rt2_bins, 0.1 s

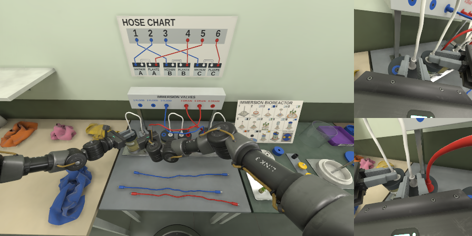R 617 198 179, 80 50 -34, 53 -85 0, 21. L 619 273 180, 78 -53 -34, -56 -83 0, 21. Base. Head 0 45. Camera 132 0 782, 71 0 -70, 0 -100 0

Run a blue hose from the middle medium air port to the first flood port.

0 121 123 130 126 130 130 206 121 133 131 128 128 128 206 128 128 128 128 128
